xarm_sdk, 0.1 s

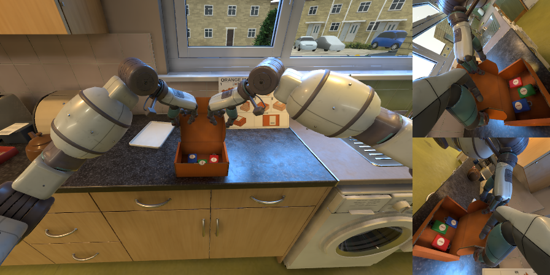R 791 -57 183, 40 -3 -91, 26 96 9, 18, tips 21 29 153, 23 80 155, 8 54 93. L 789 87 187, 41 9 -91, -39 92 -8, 19, tips 21 -28 153, 23 -80 155, 8 -54 93. Base. Head 0 34. Camera 228 0 490, 83 0 -56, 0 -100 0
right.set_servo_cartesian([790.6, -57.4, 183.0, 174.5, 23.2, 162.4])
right.set_gripper_position(125)
right.move_thumb(20.9, 29.4, 153.4)
right.move_index(23.3, 80.3, 154.8)
right.move_middle(8.4, 54.4, 92.9)
left.set_servo_cartesian([789.4, 86.6, 186.9, -174.7, 24.0, -154.7])
left.set_gripper_position(136)
left.move_thumb(20.5, -27.7, 153.5)
left.move_index(23.1, -80.4, 154.9)
left.move_middle(8.3, -53.9, 92.7)
base.move(0.0, 0.0, 0.0)
head.move(-0.1, 34.0)

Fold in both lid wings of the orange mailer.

right.set_servo_cartesian([790.6, -58.3, 183.0, 174.5, 23.2, 162.5])
right.set_gripper_position(98)
right.move_thumb(21.0, 31.2, 153.1)
right.move_index(23.3, 75.3, 154.8)
right.move_middle(8.8, 54.4, 93.0)
left.set_servo_cartesian([789.4, 88.7, 186.9, -174.7, 24.0, -154.7])
left.set_gripper_position(106)
left.move_thumb(20.9, -29.7, 153.2)
left.move_index(24.1, -75.4, 154.9)
left.move_middle(8.2, -53.9, 92.8)
base.move(-0.1, 0.0, 0.0)
head.move(-0.2, 34.0)
